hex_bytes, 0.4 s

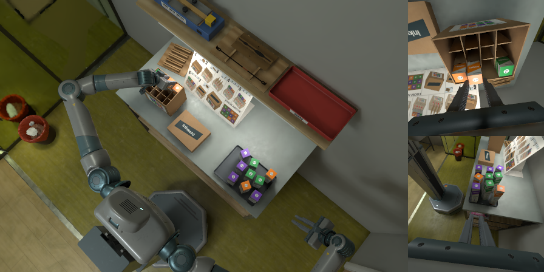R 350 1460 17, -44 82 37, 65 0 76, 16. L -266 1522 768, 33 86 38, -77 0 64, 41. Base. Camera 1723, -5 96 28, 100 5 0

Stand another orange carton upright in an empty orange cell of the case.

8067FF801800800800E048367FD861800800800904800800800
